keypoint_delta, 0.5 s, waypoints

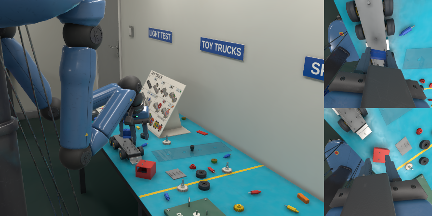R -78 507 1196, 13 97 20, 99 -13 -2, 36. L -153 578 1394, 0 100 0, 100 0 7, 37. Base. Camera 668, 0 31 95, 100 -1 0

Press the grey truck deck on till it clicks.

R500500500 L514509463463500504540500496 B500500500
